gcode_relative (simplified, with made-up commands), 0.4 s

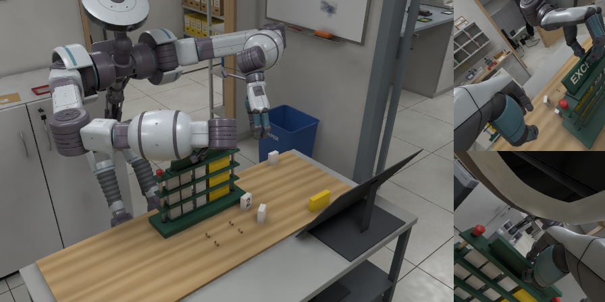R 654 -10 265, -35 29 -89, -93 -3 36, 4, tips 22 46 153, 31 70 154, 6 70 155. L 665 226 274, 2 1 -100, -94 34 -1, 33, tips 21 -31 153, 30 -85 155, 6 -85 154. Base. Camera 1683 -665 988, -69 52 -51, 60 80 0

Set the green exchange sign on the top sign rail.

T1 G91 G1 X-11.8 Y-1.3 Z0.9 A0.5 B-14.9 C-0.1 S0.0
T2 G91 G1 X0.0 Y0.0 Z0.0 A0.0 B0.0 C0.0 S33.4
